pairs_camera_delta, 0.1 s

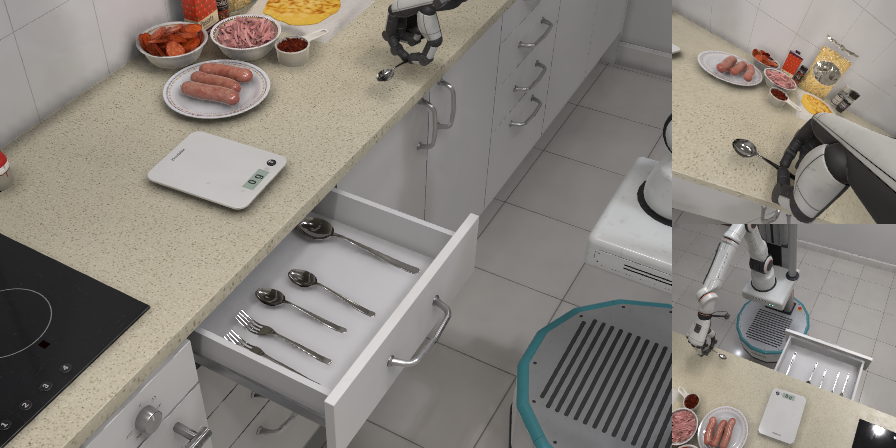R 153 -343 1901, -5 79 61, -75 -44 50, 0, tips 25 54 154, 27 75 156, 9 61 100, -14 58 89, -30 57 81. Camera 1941, -3 -75 -66

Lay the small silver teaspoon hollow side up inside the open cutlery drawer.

position x=-7 y=+24 z=-32 rotation rx=+0.9 ry=-4.5 rz=-7.0 grip=+1 thumb thumb_x=+1 thumb_y=+3 thumb_z=-1 index index_x=+0 index_y=-2 index_z=-1 middle middle_x=+0 middle_y=+0 middle_z=+0 ring ring_x=+0 ring_y=+0 ring_z=+0 little little_x=+0 little_y=+0 little_z=+0
